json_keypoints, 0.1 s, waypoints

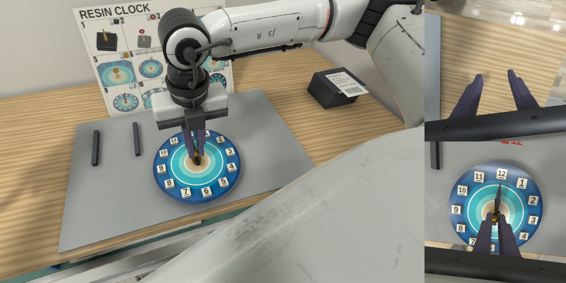R 389 -153 81, 1 0 -100, -27 -96 0, 12. L 504 316 128, 1 0 -100, -5 100 0, 50. Base. Head -32 52. Camera 132 -39 471, 52 -33 -79, -53 -85 0
{"right": {"points": [388.3, -152.8, 201.0, 393.2, -137.5, 81.0, 384.6, -168.2, 81.0]}, "left": {"points": [503.3, 316.3, 248.0, 502.2, 351.3, 128.0, 506.1, 281.2, 128.0]}, "base": [0.0, 0.0, 0.000], "head": [-0.557, 0.908]}

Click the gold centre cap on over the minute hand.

{"right": {"points": [389.5, -152.8, 186.5, 391.9, -143.1, 66.5, 386.6, -162.4, 66.5]}, "left": {"points": [503.8, 315.2, 246.4, 502.5, 350.3, 126.4, 506.3, 280.2, 126.5]}, "base": [0.0, 0.1, 0.000], "head": [-0.551, 0.907]}
